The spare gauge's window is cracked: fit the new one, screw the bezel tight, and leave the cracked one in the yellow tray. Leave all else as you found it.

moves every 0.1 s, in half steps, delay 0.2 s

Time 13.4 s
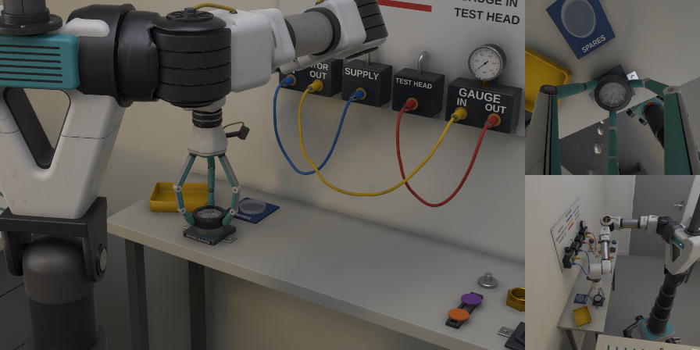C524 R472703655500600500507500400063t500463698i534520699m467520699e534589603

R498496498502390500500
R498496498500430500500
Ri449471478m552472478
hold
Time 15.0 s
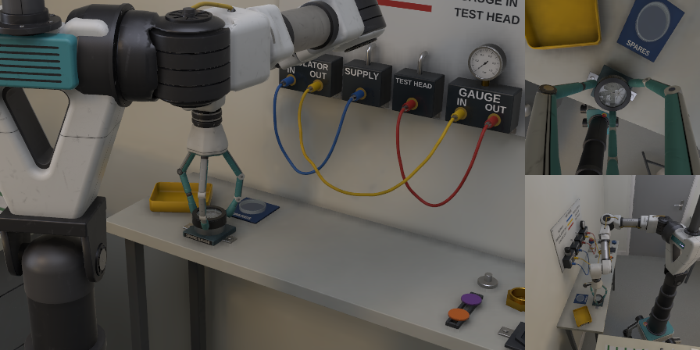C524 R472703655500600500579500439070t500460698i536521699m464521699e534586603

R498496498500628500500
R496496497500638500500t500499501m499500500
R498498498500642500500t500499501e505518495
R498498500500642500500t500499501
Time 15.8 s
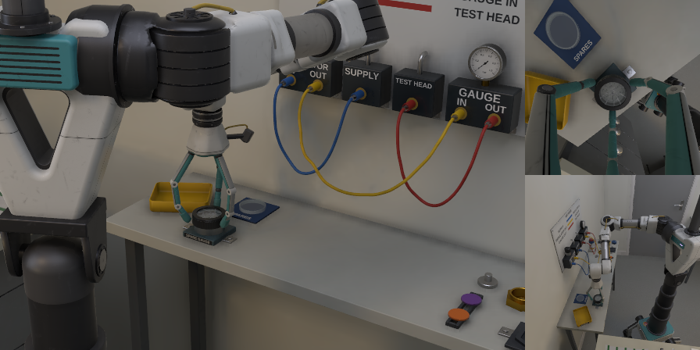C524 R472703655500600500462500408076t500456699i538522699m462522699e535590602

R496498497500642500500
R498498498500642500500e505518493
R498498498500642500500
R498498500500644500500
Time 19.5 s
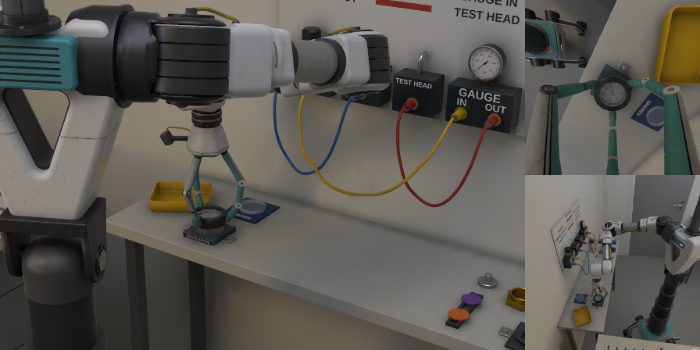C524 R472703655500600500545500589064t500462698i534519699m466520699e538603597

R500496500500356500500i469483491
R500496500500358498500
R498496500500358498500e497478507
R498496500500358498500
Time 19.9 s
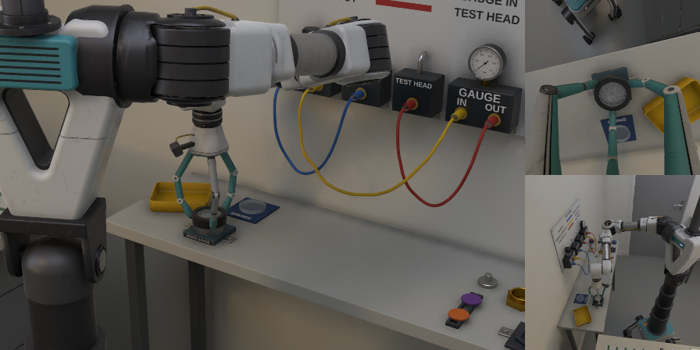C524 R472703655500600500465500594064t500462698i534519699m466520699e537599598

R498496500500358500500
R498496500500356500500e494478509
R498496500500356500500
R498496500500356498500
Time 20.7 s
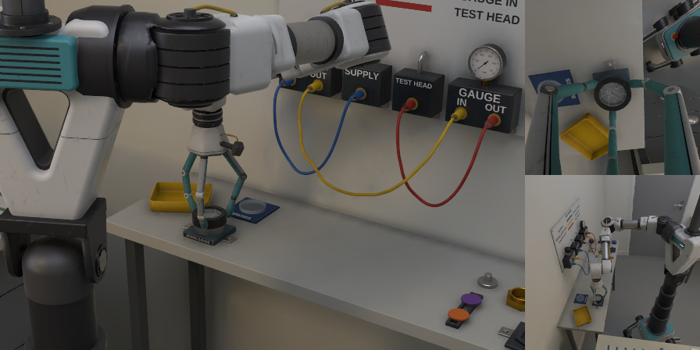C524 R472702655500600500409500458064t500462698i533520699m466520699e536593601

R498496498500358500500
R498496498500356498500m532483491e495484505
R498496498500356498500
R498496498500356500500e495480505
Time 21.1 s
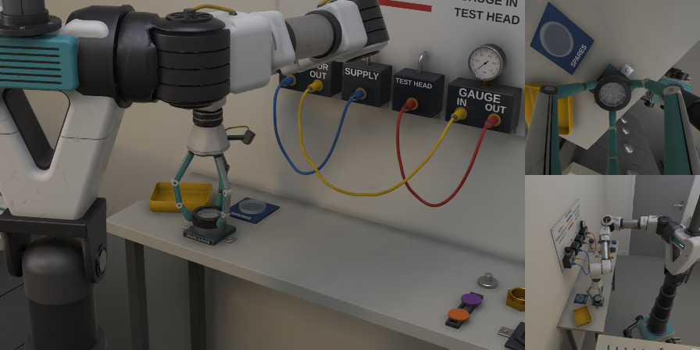C524 R472702655500600500468500405064t500462698i533520699m466520699e535590602

R498496498500358500500
R498496498500366500500
R498496498502404500500t500523495i469482491m533483490
R498496498502446500500
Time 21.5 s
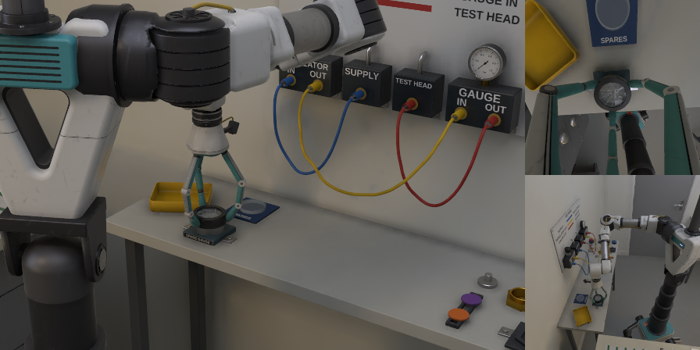C524 R472702655500600500548500412064t500462698i533519699m466520699e534587603

hold
hold
R498496498500500500500
hold
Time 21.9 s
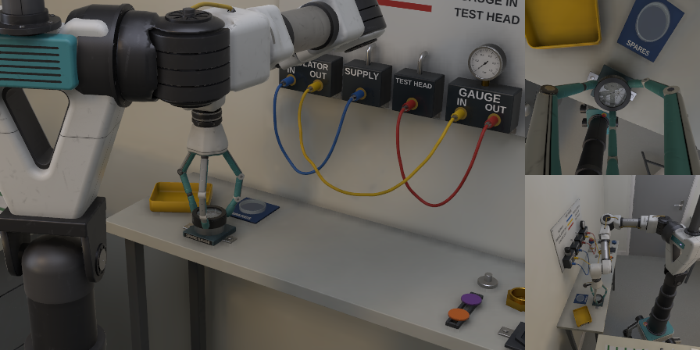C524 R472702655500600500580500441064t500462698i533519699m466520699e534586603

Rt500512498i484491497m517491497
Rt500501500i499500500m500500501
R500496498500508500500t500499500i501501500m499500500
R498496498500518500500t500499500i501501500m499501500e500498500
R498498498500548500500t500499500i501501500m499501500
R498498498500584500500t500498500i502501500m498501500
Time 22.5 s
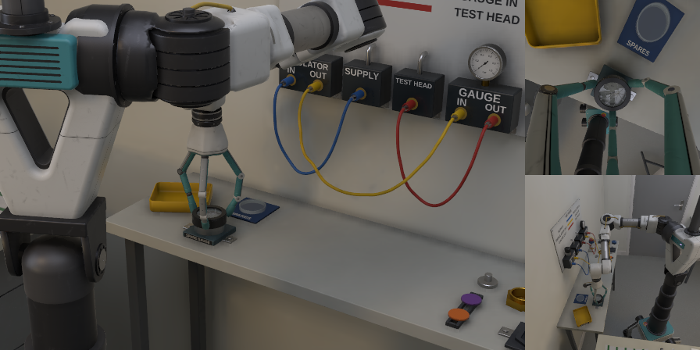C524 R472702655500600500580500440068t500460699i535520699m464521700e534586603

R498498498500618500500t500497500i502501500e507512493
R498498498500634500500i502501500
R498498498500642500500i502501500
R496498497500642500500e507514493
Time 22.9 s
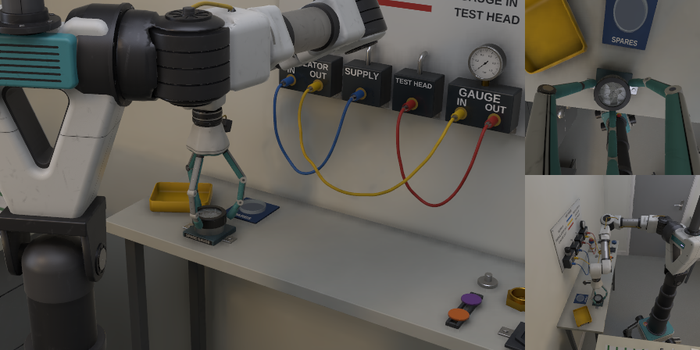C524 R472702655500600500550500414073t500457699i537521699m463522700e534587603

R496498497500642498500m499500500
R496496499500642498500t500499501
R496496499500642500500e503516496
R498498500500644500500
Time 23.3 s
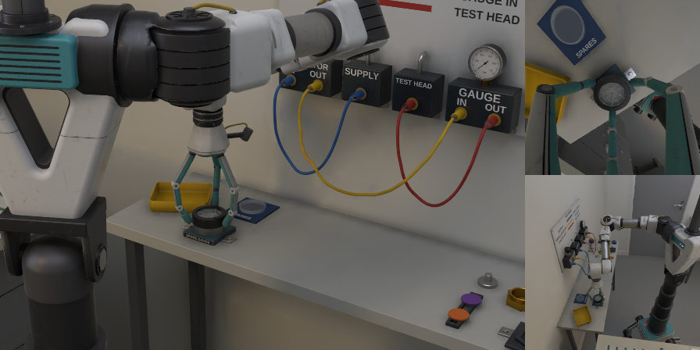C524 R472702655500600500472500404075t500456699i538522699m462522700e535589602

R498498498500644500500
R498498498500644500500
R498498498500642500500e505518493
R498498498500642500500
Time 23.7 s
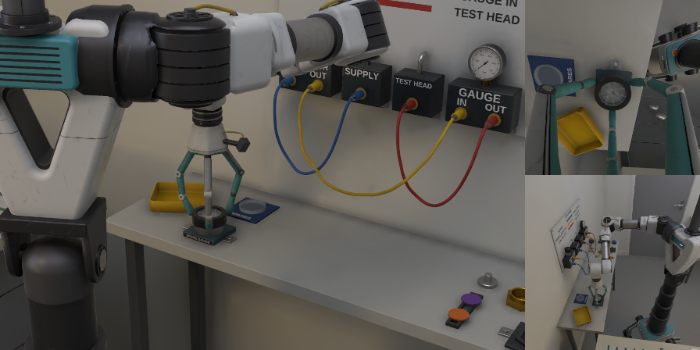C524 R472702655500600500410500456076t500455700i538522699m462522700e536592601

R498498498500642500500
R496498499500642500500e503518494
R496498497500642500500
R498496498500642498500
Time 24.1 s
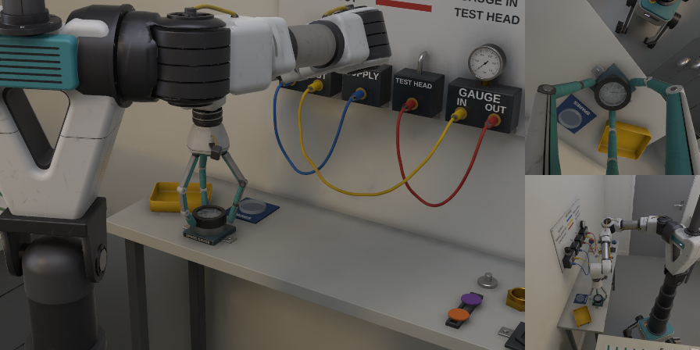C524 R472702655500600500407500536076t500455700i538522699m462522700e537595600

R498498498500644500500
R498498498500644500500e503520493
R498498498500644500500
R496498499500642500500
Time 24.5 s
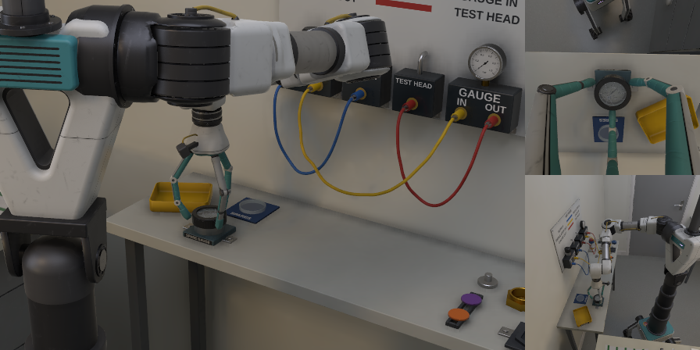C524 R472702655500600500463500593076t500455700i538522699m462522700e537599599

R496498497500642500500e504522491
R498498500500642498500
R498498498500642498500
R498498500502642498500e504520491
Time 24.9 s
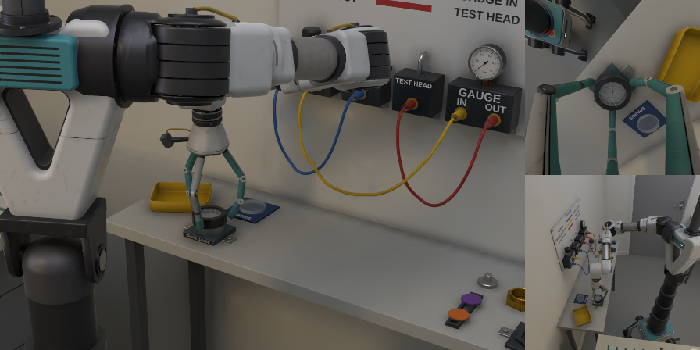C524 R472702655500600500543500590076t500455700i538522699m462522700e538603597

R496498497502642500500
R498496498502644500500
R498498498500618500500e502518492
R498498498500574500500
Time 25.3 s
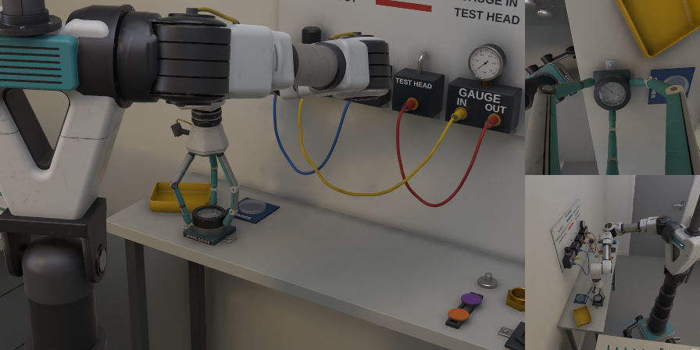C524 R472702655500600500595500530076t500455700i538522699m462522700e538606596

hold
R496498497500510500500
hold
hold
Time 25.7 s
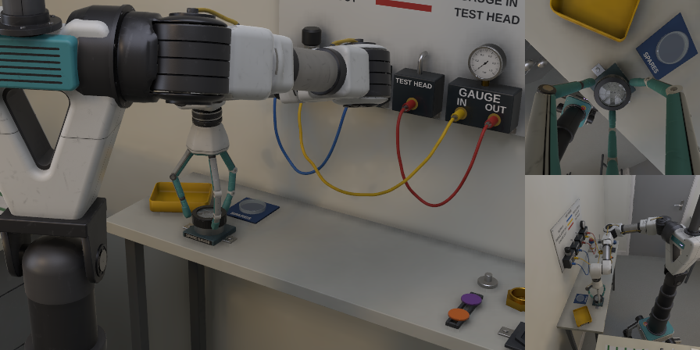C524 R472702655500600500598500478076t500455700i538522699m462522700e538608595

Rt500503500i498499501m503499500
R498498498500496500500t500505500i496498501m505498500
R498498498500486500500t500505500i496498500
R498498498500470500500t500501500i499499500m501499500
R498498500500434500500t500511498i485491497m515491497
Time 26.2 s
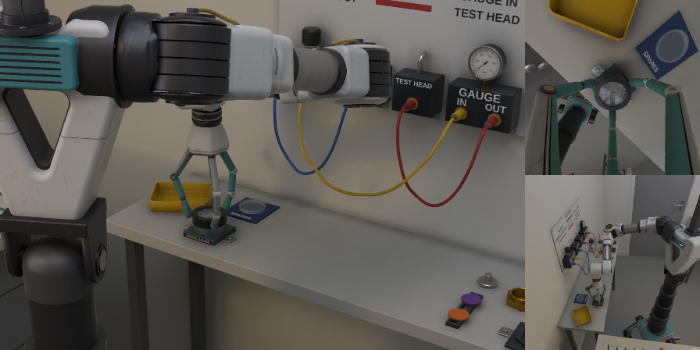C524 R472702655500600500597500478071t500458700i536521700m464521700e538608595

R498496500500398500500t500527493i467480490m533481490e501484504
R498496500500372500500t500539488i452472481m548473481
R498496500500362500500t500534490i457475484m544476484e500472508
R498496498500358500500t500529493i462477487m539479487
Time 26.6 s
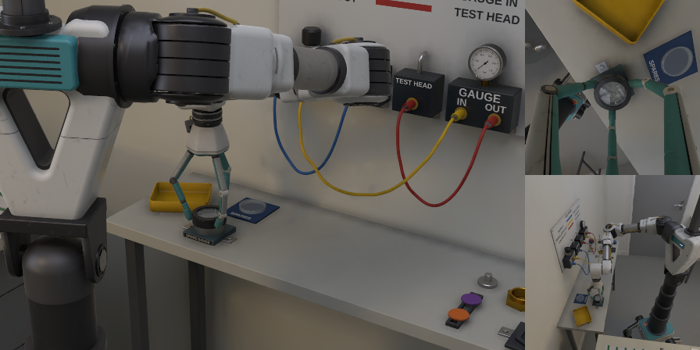C524 R472702655500600500600500509065t500461699i534520699m466519699e538607596

R498496500500358500500t500525494i466479489m535482489
R498496500500356500500t500523495i469481491m532483491e501476506
R498496500500356500500t500521495i471482491m530484491
R498496500500356500500t500520496i472482492m529485492
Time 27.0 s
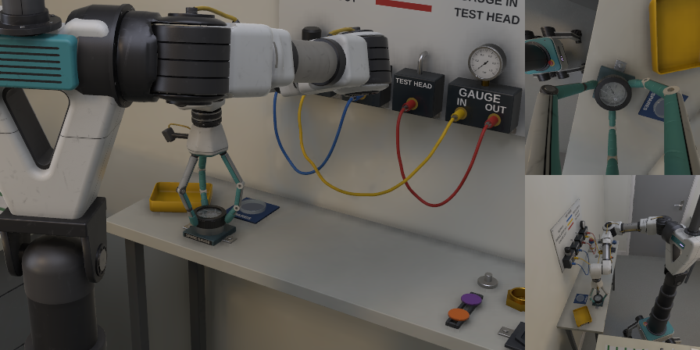C524 R472702655500600500563500578064t500463698i534520699m466519699e538603597

R498496500500358500500i472483492e498474508
R496496499500358500500t500522495i470482491m531485491
R496496499500358500500
R496496497500356500500
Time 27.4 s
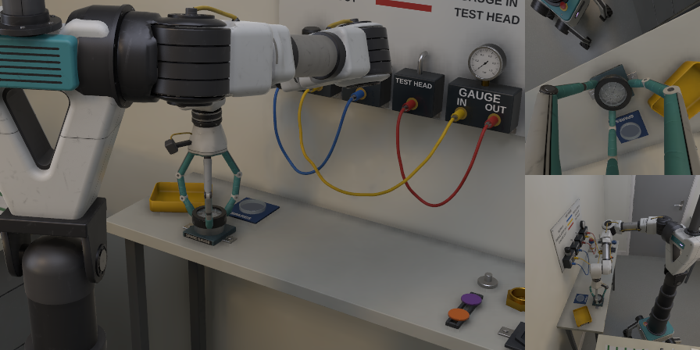C524 R472702655500600500485500599064t500462698i534520699m466519699e537600598

R496496497498356500500e499480504
R496496497498356500500
R496494497498358498500
R496496497500358500500e497480506
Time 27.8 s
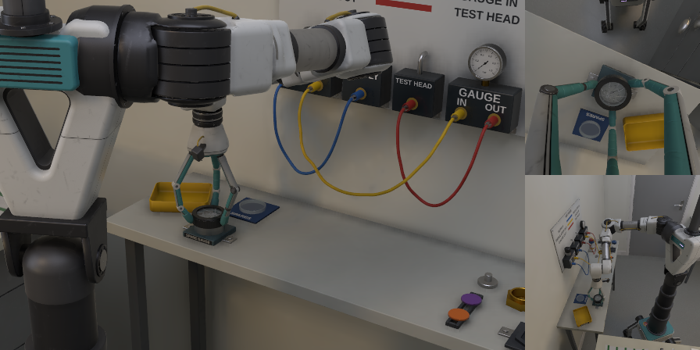C524 R472702655500600501417499556064t500462698i534520699m466519699e537597599

R496496497500358500500
R496494497500356500500
R497496495500356498500e497478506
R497496495500356498500
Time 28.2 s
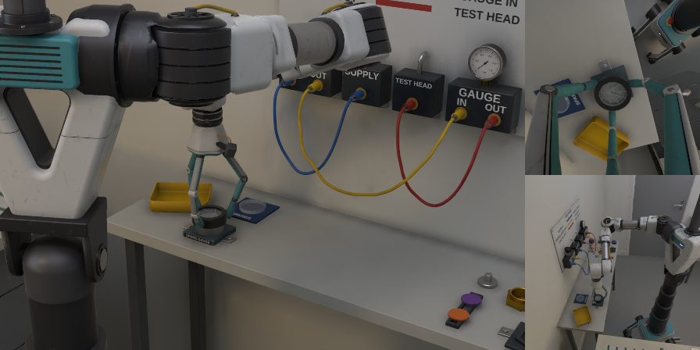C524 R472702655500600500402500478064t500462698i534520699m466519699e536593601

R499494496500358498500
R499494496500358500500m532485491
R499494496500358500500e497482504
R499496496500356500500
